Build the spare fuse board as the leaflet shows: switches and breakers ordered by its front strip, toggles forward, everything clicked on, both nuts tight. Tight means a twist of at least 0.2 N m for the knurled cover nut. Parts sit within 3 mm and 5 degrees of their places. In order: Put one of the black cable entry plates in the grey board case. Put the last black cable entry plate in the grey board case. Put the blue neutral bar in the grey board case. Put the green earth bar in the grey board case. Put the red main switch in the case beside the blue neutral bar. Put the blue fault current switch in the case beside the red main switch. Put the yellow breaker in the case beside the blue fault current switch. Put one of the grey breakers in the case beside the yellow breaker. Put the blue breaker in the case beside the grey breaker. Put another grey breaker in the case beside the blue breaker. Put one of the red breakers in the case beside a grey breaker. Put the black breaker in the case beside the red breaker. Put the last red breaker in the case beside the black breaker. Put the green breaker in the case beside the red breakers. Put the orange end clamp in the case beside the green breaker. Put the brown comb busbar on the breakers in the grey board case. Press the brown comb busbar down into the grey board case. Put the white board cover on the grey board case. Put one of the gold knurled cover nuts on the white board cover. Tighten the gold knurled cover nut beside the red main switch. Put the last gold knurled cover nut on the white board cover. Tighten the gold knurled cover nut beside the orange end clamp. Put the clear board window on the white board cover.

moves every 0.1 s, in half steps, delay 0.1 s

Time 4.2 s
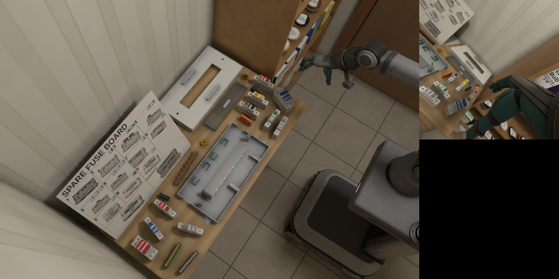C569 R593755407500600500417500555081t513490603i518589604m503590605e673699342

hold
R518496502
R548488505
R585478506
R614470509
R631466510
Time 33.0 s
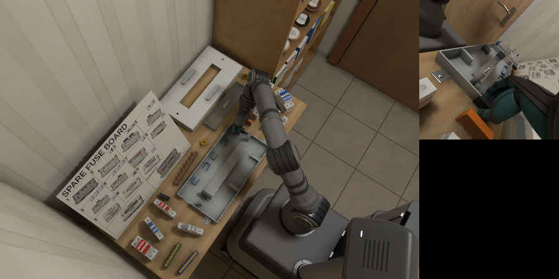C569 R537815386500600496445497417024t512521604i519557606m505558605e561753336

R497418500
R497390497499498501500e531480496
R481386482497498506500e537476493
R456400458493498510500
R431428433490496512500
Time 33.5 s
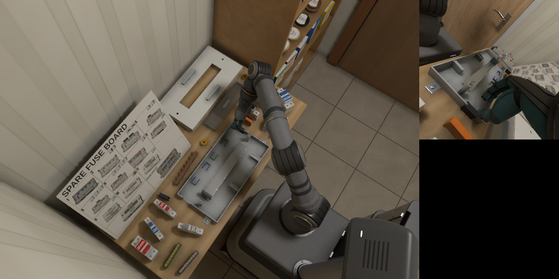C569 R536801385499600496445496416024t512521604i519557606m505558605e565751335

R412456416487496515500
R404478407487496515500
R399490405487496515500
R398496404487496515500
R398498404485496516500
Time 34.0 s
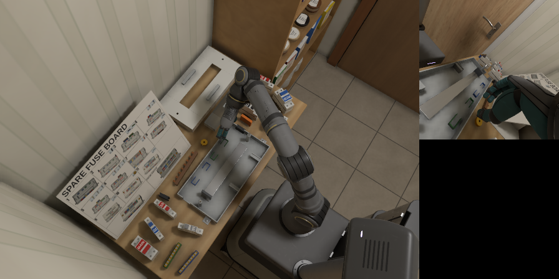C569 R520791370491599488448485416024t512521604i519557606m505558605e568747329

R398500404485496516500
R398500404485496516500
R397500402485496516500
R397500402485496516500
R398502404487496515500e471508480
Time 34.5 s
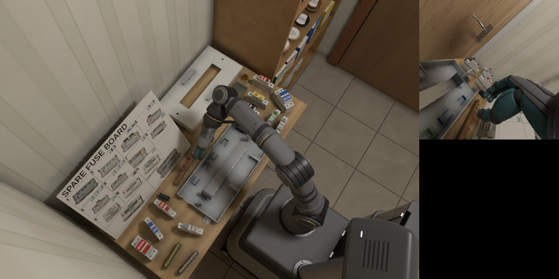C569 R499791351481596479453472416024t512521604i519557606m505558605e566746324

R398502404487496515500e465512480
R398508404487496515500
R399516405485496516500
R410532414487496515500
R428554433488496514500
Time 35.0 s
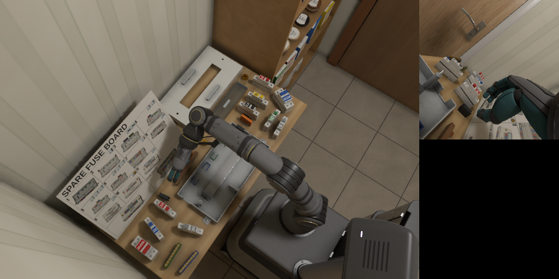C569 R478792332473591470459460418024t512521604i519557606m505558605e560748321

R452558457491498511500
R474544478
hold
hold
hold
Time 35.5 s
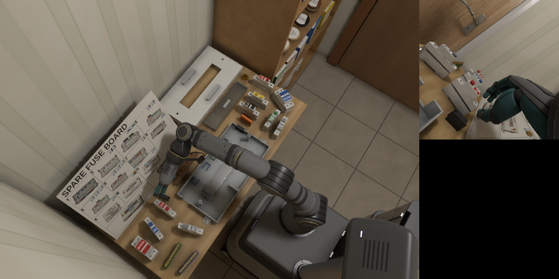C569 R468800322468587464463453420024t512521604i519557606m505558605e554752320

hold
hold
R501520501t500501500i500498499
R501542501500502500500t501506499i500496499m500498500
R501562501t500503500
R501570501t500504499i500499500m500499500
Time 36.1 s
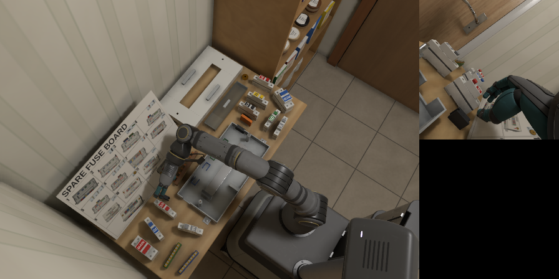C569 R468803322467587464463453420022t513522604i519556605m505557605e554753321

R501568501t501509497i500496499m500496498
R501558501t500501500i500501500m500499500
R501540501t500505499i500498499m500497499
Rt501509497i499495499m500495499
Rt501514495i499493498m500493497
